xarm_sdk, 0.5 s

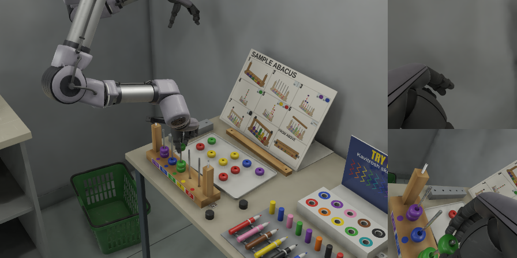R 193 -270 133, 0 0 -100, 57 82 0, 25, tips 15 27 124, 22 68 125, 5 66 125, -12 42 56, -28 40 51. L 425 337 290, 0 0 -100, -100 0 0, 96, tips 15 12 123, 26 -105 124, 5 -106 125, -16 -106 122, -40 -102 103. Base. Camera -230 -1516 1073, 29 78 -55, 93 -36 0
right.set_servo_cartesian([193.4, -270.0, 133.4, -180.0, 0.0, 145.6])
right.set_gripper_position(220)
right.move_thumb(15.0, 26.8, 124.2)
right.move_index(22.3, 67.6, 125.2)
right.move_middle(5.0, 65.7, 125.1)
right.move_ring(-11.7, 42.1, 56.3)
right.move_little(-27.7, 39.8, 51.1)
left.set_servo_cartesian([425.4, 337.2, 290.0, -180.0, 0.0, -90.0])
left.set_gripper_position(850)
left.move_thumb(15.0, 12.0, 123.1)
left.move_index(25.9, -105.4, 124.4)
left.move_middle(5.0, -106.2, 125.3)
left.move_ring(-16.1, -106.3, 121.7)
left.move_little(-39.7, -102.0, 103.2)
base.move(0.0, 0.0, 0.0)

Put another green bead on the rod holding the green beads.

right.set_servo_cartesian([193.7, -269.4, 89.1, -180.0, 0.0, 145.6])
right.set_gripper_position(242)
right.move_thumb(14.9, 25.7, 124.1)
right.move_index(22.3, 68.6, 125.2)
right.move_middle(5.0, 66.8, 125.1)
right.move_ring(-11.7, 41.5, 56.2)
right.move_little(-27.4, 39.9, 51.0)
left.set_servo_cartesian([425.3, 337.5, 290.1, -180.0, 0.0, -90.0])
base.move(0.0, 0.1, 0.0)
